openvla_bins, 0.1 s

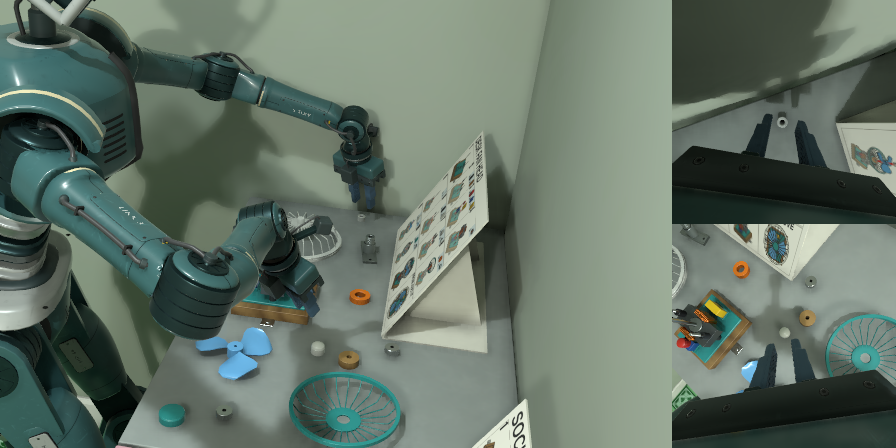R -50 133 1391, 29 64 72, 69 38 -62, 21. L 62 -56 1909, 12 75 65, 76 35 -55, 33. Base. Camera 882, 8 -88 -46

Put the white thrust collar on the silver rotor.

132 134 118 123 135 136 50 128 128 128 128 128 128 76 128 128 128
